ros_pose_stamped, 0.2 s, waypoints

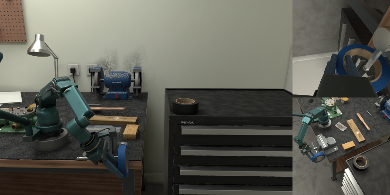R 354 -223 19, 50 29 -81, -9 95 29, 20. Camera 521 -980 511, -9 96 -28, 100 10 0
pose: {position: {x: 0.3544, y: -0.2235, z: 0.0195}, orientation: {x: -0.003, y: 0.952, z: 0.153, w: 0.266}}
gripper: {position: 0.0203}

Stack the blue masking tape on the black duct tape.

pose: {position: {x: 0.3914, y: -0.2118, z: 0.0485}, orientation: {x: -0.045, y: 0.950, z: 0.138, w: 0.275}}
gripper: {position: 0.0000}
